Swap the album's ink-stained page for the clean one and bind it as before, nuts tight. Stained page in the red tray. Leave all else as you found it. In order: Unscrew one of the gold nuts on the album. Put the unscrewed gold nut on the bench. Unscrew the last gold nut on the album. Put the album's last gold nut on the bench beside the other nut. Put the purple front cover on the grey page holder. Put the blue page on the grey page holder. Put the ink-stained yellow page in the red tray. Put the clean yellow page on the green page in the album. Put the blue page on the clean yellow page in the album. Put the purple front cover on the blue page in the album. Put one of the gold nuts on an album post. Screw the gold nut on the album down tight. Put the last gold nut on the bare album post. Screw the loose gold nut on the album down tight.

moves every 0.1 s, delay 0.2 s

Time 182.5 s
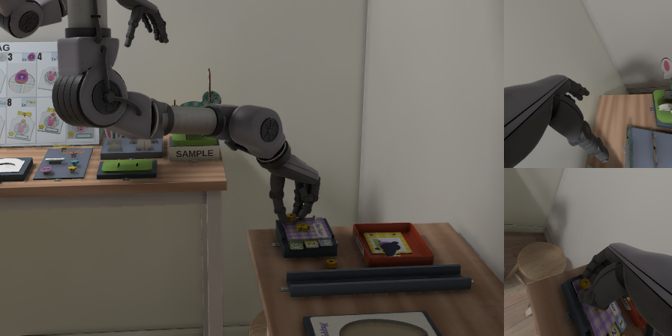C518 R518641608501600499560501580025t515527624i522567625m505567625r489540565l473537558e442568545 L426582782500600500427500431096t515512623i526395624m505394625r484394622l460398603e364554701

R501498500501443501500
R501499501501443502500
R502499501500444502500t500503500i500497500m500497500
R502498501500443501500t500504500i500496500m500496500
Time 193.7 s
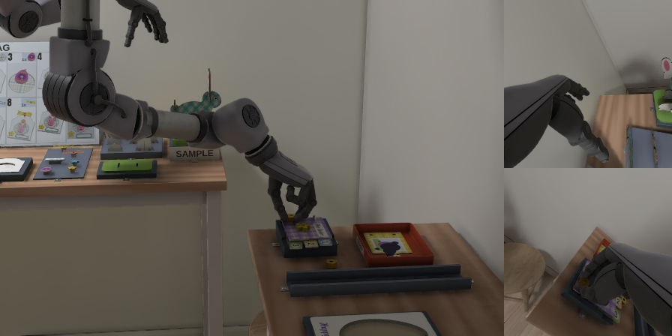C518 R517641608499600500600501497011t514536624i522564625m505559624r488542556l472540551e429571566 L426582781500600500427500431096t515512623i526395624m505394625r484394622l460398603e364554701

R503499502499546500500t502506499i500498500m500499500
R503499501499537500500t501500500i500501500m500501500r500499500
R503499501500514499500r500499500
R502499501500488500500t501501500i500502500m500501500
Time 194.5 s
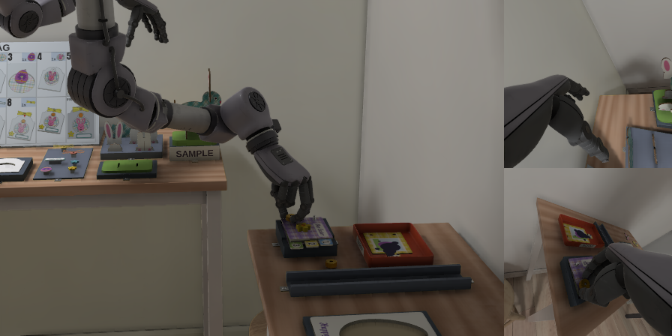C518 R518641609500600500587500451017t514531624i522566625m505561624r488542556l472540551e431571573 L426582782500600500427500431096t515512623i526395624m505394625r484394622l460398603e364554701

R500499499501445500500i500499500
R500499499501448500500t501498500i500499500m500502500r500499503l500499502
R500500498501450500500m500502501r500499505l500499504
R500500499501449500500t501498501m500502501r500499505l501498505
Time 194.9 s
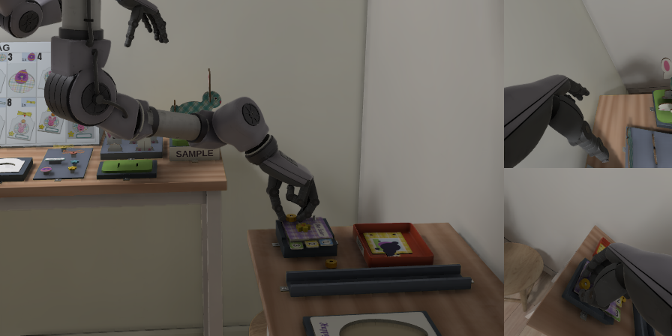C518 R518640609500600499595501531021t514530624i522567625m505564624r488542556l472540551e431570556 L426582782500600500427500431096t515512623i526395624m505394625r484394622l460398603e364554701

R501499500501448501500r500499506l500498505
R501499500501446501500l500499504
R501499500501444501500t500502500m500498500r500500504l500500503
R500499500501443502500t500505500i500496501m500495500l500500502
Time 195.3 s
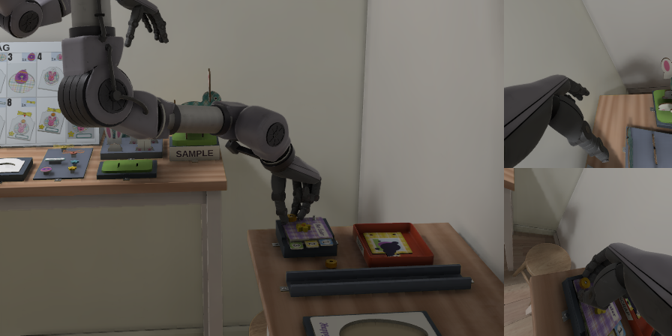C518 R518641608501600498548501588024t515528624i522567625m505566625r489540563l473537557e446567544 L426582781500600500427500431096t515512623i526395624m505394625r484394622l460398603e364554701

R501499501501448502500i499492501
R501499501501457502500t500504500i500496500m500495500
R500499500501469501500t500501500m500499500
R500499499500485501500t500506498i500497498m500498499r500500499l500500499
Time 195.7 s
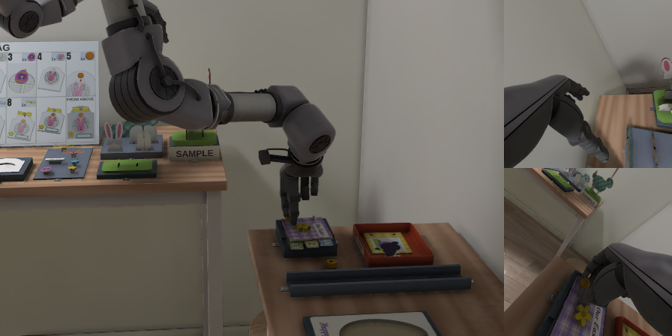C518 R518641608501600500472501596016t515532624i522564626m505562625r489540566l473537559e464564549 L426582782500600500427500431096t515512623i526395624m505394625r484394622l460398603e364554701

R499500499t501511497i499493498m500496498r500500497l500500497
Rt501508497i500494498m500497498
Ri499493499m500496499r500500497
Rt501507498i499493498r500500497l500500498
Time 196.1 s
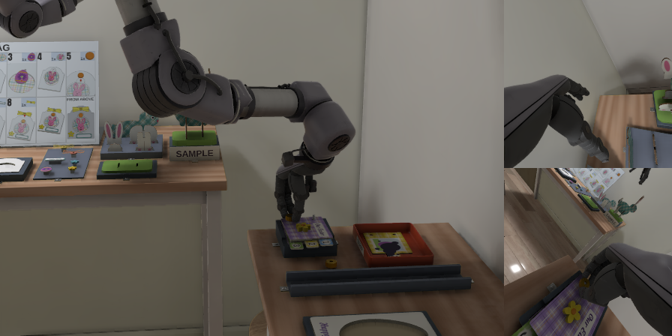C518 R518640608501600500454500589013t515534624i522564625m505561625r489540564l473537557e466564552 L426582782500600500427500431096t515512623i526395624m505394625r484394622l460398603e364554701

Rt501510497i499491498m500495498l500500498
R500500499500504500500t502513496i499491497m500494497r500500497l500500498
R500500499500509500500i499491497l500501498
R500500499500516500500t502515495i499490497r500501497l500501498
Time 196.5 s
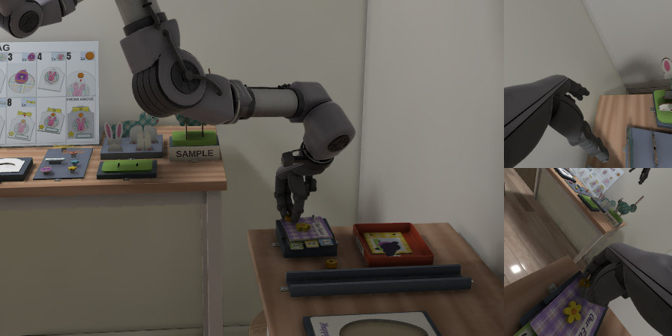C518 R518640608500600500455500589012t515534624i522563626m505560625r489540561l473537555e466564551 L426582782500600500427500431096t515512623i526395624m505394625r484394622l460398603e364554701

R500500499500520500500t502517494m500493497l500501498
R499500499500521500500t503519493i499488496r500501498l500501498
R499500500500522500500t503519493i499487496m500492497r500501498
R499500500500522500500l500501499
